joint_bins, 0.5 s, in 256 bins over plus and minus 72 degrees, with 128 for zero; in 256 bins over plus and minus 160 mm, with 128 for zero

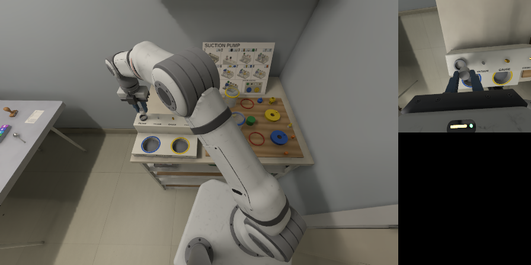R joints -65 43 73 0 65 47, 336 586 186, 0 -1 -100, 31 -95 1, 26. Torso joints 530. Base. Head 20 57. Camera -11 174 717, 51 19 -84, 35 -94 0

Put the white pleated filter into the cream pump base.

127 132 122 128 130 129 0 128 128 128 128 128 128
